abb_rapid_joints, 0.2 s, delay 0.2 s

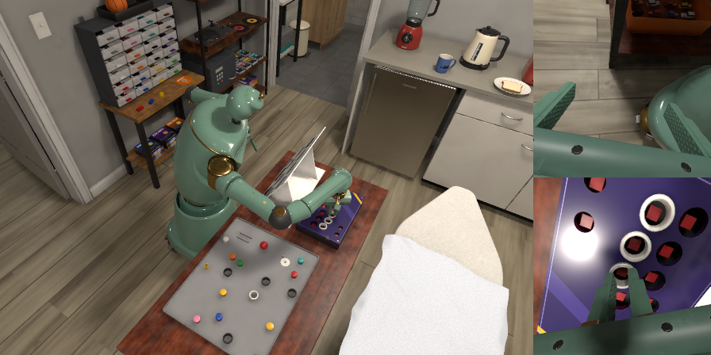R joints 110 41 -76 85 -138 126 -98, 646 -251 787, 0 0 -100, -99 -13 0, 16. L joints -63 28 31 129 109 -39 -78, 209 353 558, 49 -42 -77, -65 -76 0, 110. Torso joints 80. Base. Camera 403 -1207 1930, -4 71 -71, 100 8 3
T_ROB_R: MoveAbsJ [110.3,41.1,-76.2,85.3,-138.2,125.6,-98.4], vmax, fine, tool0;
T_ROB_R: g_MoveTo 15.8;
T_ROB_L: MoveAbsJ [-62.8,28.0,31.2,128.7,109.2,-38.9,-78.4], vmax, fine, tool0;
T_ROB_L: g_MoveTo 110.0;
Set_torso [80.3];
Set_base [0.0,0.0,0.0];

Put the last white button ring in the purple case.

T_ROB_R: MoveAbsJ [110.7,47.2,-74.5,91.1,-138.7,129.3,-101.0], vmax, fine, tool0;
T_ROB_R: g_MoveTo 16.2;
T_ROB_L: MoveAbsJ [-62.8,28.0,31.2,128.7,109.1,-38.8,-78.4], vmax, fine, tool0;
Set_base [0.0,0.1,0.0];
